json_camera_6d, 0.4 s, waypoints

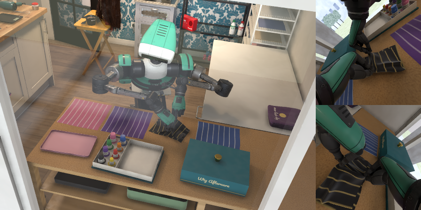R 59 132 1754, -4 76 65, 92 29 -27, 0, tips 11 42 125, 20 51 126, 2 48 124, -10 43 56, -22 42 51. L 97 77 1822, -8 84 54, 13 -53 84, 0, tips 15 -42 125, 27 -48 125, 5 -49 126, -10 -42 56, -22 -42 51. Base. Camera 1993, 7 -80 -59
{"right": {"position": [0.059, 0.132, 1.754], "rotation": [0.388, -0.589, 0.708, 0.921, 0.285, -0.267], "gripper": 0.000, "thumb": [0.011, 0.042, 0.125], "index": [0.020, 0.051, 0.126], "middle": [0.002, 0.048, 0.124], "ring": [-0.010, 0.043, 0.056], "little": [-0.022, 0.042, 0.051]}, "left": {"position": [0.097, 0.077, 1.822], "rotation": [-0.988, -0.138, 0.067, 0.131, -0.531, 0.837], "gripper": 0.000, "thumb": [0.015, -0.042, 0.125], "index": [0.027, -0.048, 0.125], "middle": [0.005, -0.049, 0.126], "ring": [-0.010, -0.042, 0.056], "little": [-0.022, -0.042, 0.051]}, "base": [0.000, 0.000, 0.000]}

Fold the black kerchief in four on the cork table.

{"right": {"position": [0.063, 0.127, 1.749], "rotation": [0.379, -0.594, 0.710, 0.925, 0.268, -0.269], "gripper": 0.000, "thumb": [0.017, 0.067, 0.114], "index": [0.020, 0.037, 0.120], "middle": [0.005, 0.038, 0.119], "ring": [-0.010, 0.042, 0.056], "little": [-0.021, 0.041, 0.051]}, "left": {"position": [0.098, 0.070, 1.817], "rotation": [-0.988, -0.138, 0.067, 0.131, -0.533, 0.836], "gripper": 0.000, "thumb": [0.018, -0.070, 0.114], "index": [0.020, -0.036, 0.119], "middle": [0.005, -0.036, 0.118], "ring": [-0.010, -0.043, 0.056], "little": [-0.021, -0.042, 0.051]}, "base": [0.000, 0.000, 0.000]}
